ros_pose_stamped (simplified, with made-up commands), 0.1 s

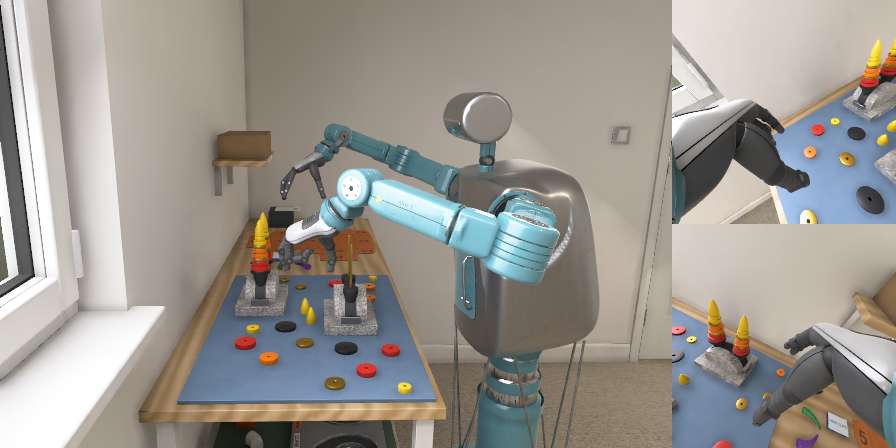R 570 -298 288, 0 37 -93, 100 1 0, 96, tips 15 -12 123, 21 106 124, 4 106 125. L 543 280 248, -3 -38 -92, -100 7 0, 49, tips 15 -2 124, 15 -88 123, 6 -44 75. Base. Camera 514 1286 573, -3 -97 -23, -100 2 1
right_pose: {position: {x: 0.5698, y: -0.2980, z: 0.2877}, orientation: {x: -0.690, y: -0.699, z: -0.134, w: 0.133}}
right_gripper: {position: 0.0960}
right_thumb: {thumb_x: 0.0151, thumb_y: -0.0121, thumb_z: 0.1231}
right_index: {index_x: 0.0212, index_y: 0.1057, index_z: 0.1242}
right_middle: {middle_x: 0.0040, middle_y: 0.1064, middle_z: 0.1253}
left_pose: {position: {x: 0.5426, y: 0.2801, z: 0.2483}, orientation: {x: 0.669, y: -0.717, z: 0.133, w: 0.143}}
left_gripper: {position: 0.0487}
left_thumb: {thumb_x: 0.0155, thumb_y: -0.0021, thumb_z: 0.1238}
left_index: {index_x: 0.0152, index_y: -0.0881, index_z: 0.1229}
left_middle: {middle_x: 0.0061, middle_y: -0.0436, middle_z: 0.0747}
base: {forward: 0.0000, left: 0.0000, turn_left: 0.000}

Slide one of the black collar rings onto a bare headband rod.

right_pose: {position: {x: 0.5698, y: -0.2979, z: 0.2877}, orientation: {x: -0.690, y: -0.699, z: -0.134, w: 0.133}}
right_thumb: {thumb_x: 0.0150, thumb_y: -0.0120, thumb_z: 0.1231}
right_index: {index_x: 0.0212, index_y: 0.1056, index_z: 0.1243}
right_middle: {middle_x: 0.0040, middle_y: 0.1063, middle_z: 0.1253}
left_pose: {position: {x: 0.5226, y: 0.2533, z: 0.2062}, orientation: {x: 0.630, y: -0.750, z: 0.125, w: 0.155}}
left_gripper: {position: 0.0414}
left_thumb: {thumb_x: 0.0155, thumb_y: -0.0083, thumb_z: 0.1176}
left_index: {index_x: 0.0150, index_y: -0.0849, index_z: 0.1172}
left_middle: {middle_x: 0.0065, middle_y: -0.0434, middle_z: 0.0749}
